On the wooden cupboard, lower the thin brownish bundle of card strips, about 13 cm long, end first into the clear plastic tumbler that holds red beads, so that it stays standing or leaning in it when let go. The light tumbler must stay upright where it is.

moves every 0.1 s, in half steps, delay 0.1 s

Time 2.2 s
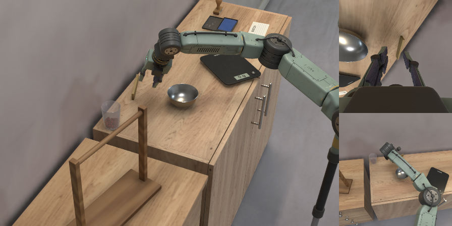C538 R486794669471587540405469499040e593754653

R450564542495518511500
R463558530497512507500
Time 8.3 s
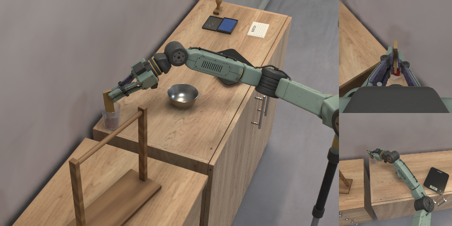C538 R462782630417546469458484589008e597785655

R500522504501500498500
R500516504
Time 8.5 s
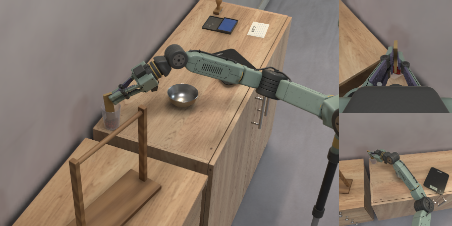C538 R462785630417546469458484589008e598787655

R501512503
R501510503
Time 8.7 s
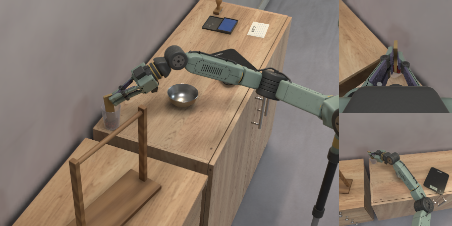C538 R462787631417547469458484589008e598788655

R501508503
hold
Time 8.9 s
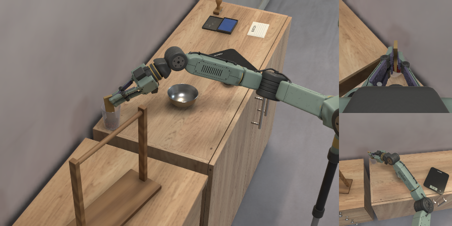C538 R462788631417547469458484589008e598788655

R500502500
hold
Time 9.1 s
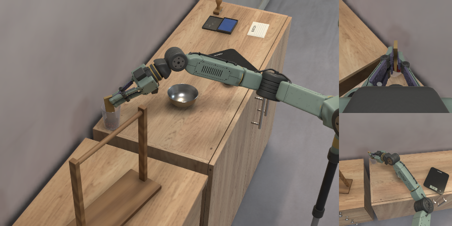C538 R462788631417547469458484589008e598789655

hold
hold
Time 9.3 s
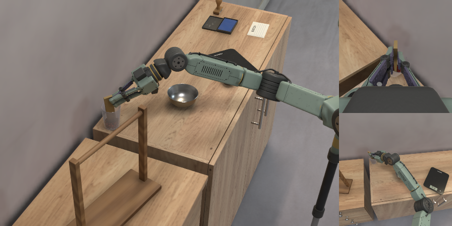C538 R462788631417547469458484589008e598789655

hold
R500500500500500500534
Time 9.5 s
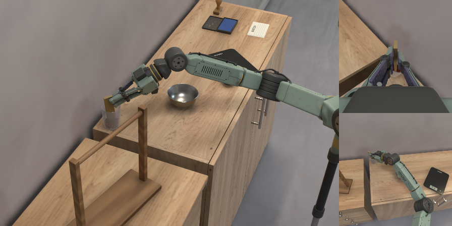C538 R462788631417547469458484589008e598789655

hold
hold
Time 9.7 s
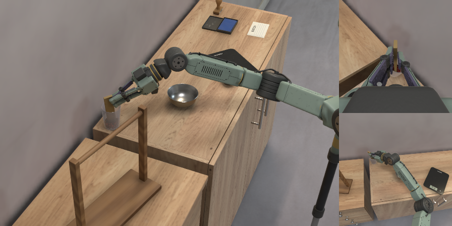C538 R462788631417547469458484589012e598789655

hold
hold
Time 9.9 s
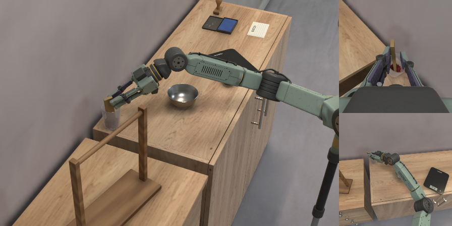C538 R462788631417547469458484589028e598789655

hold
hold
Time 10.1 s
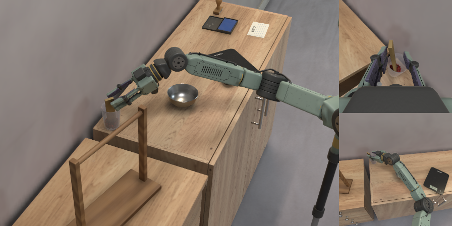C538 R462788631417547469458484589042e598789655

hold
R502498501500500500523
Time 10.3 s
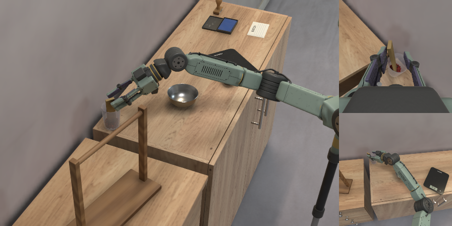C538 R462788631417547469458484589042e598789655

R509496504
R523488512
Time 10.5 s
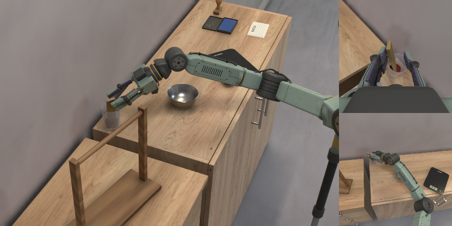C538 R462788631417547469458484589042e598789655

R539476521
R554464527e540492530
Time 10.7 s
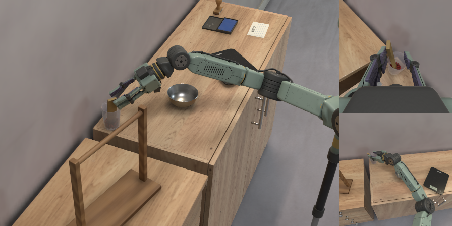C538 R466786633417547469458484589042e601789657

R565456532e549490533
R563456531e546488530
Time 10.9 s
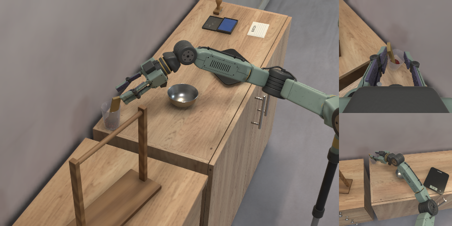C538 R471783635417547470458484589045e604789659

R546462524
R529476514
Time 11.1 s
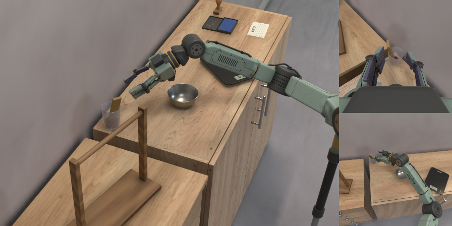C538 R478777639417547470458484589064e611787663

hold
R504498502
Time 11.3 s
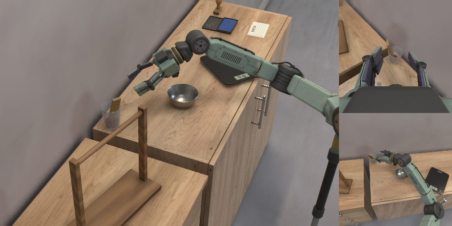C538 R480776640417547469458484589065e611787664

hold
hold
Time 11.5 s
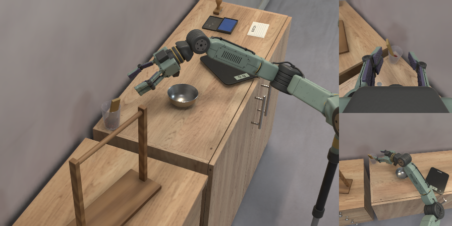C538 R480776640417547469458484589065e612787664

hold
hold
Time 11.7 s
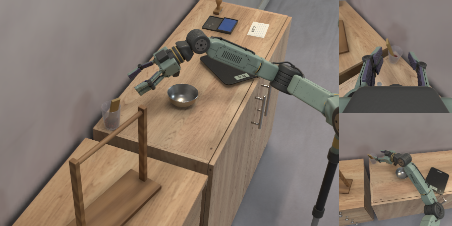C538 R480776640417547469458484589065e612787664

hold
hold
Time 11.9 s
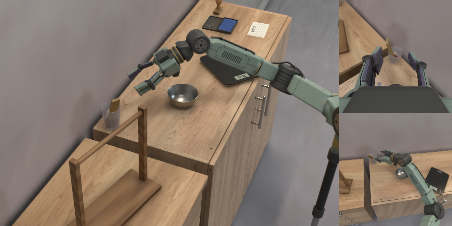C538 R480776640417547469458484589065e612787664

hold
hold
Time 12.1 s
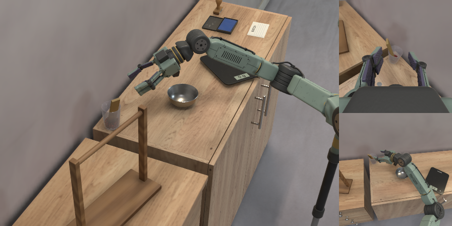C538 R480776640417547469458484589065e612787664

hold
hold
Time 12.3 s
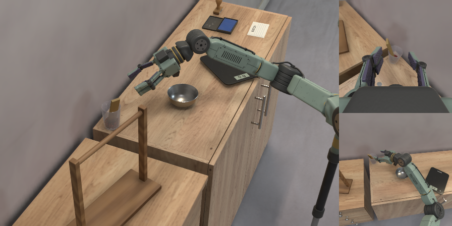C538 R480776640417547469458484589065e612787664

hold
hold
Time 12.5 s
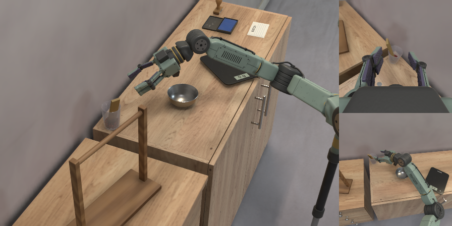C538 R480776640417547469458484589065e612787664

hold
hold
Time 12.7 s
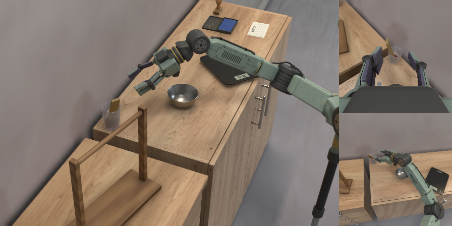C538 R480776640417547469458484589065e612787664

hold
hold
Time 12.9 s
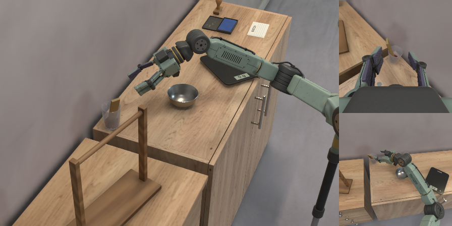C538 R480776640417547469458484589065e612787664

hold
hold
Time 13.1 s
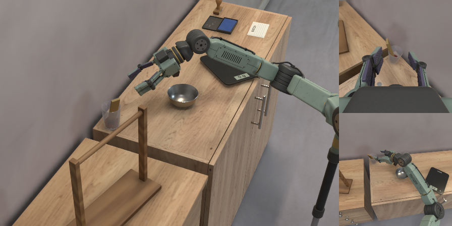C538 R480776640417547469458484589065e612787664

hold
hold
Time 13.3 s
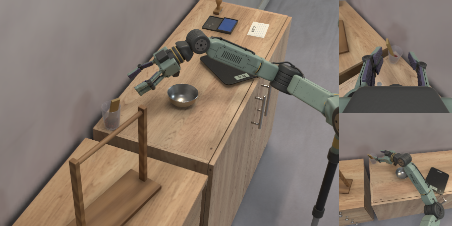C538 R480776640417547469458484589065e612787664

hold
hold
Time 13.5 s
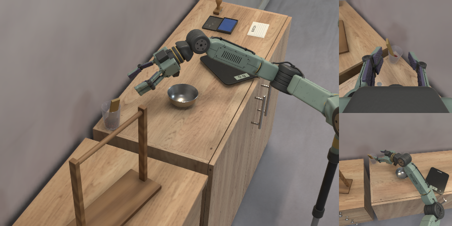C538 R480776640417547469458484589065e612787664

done
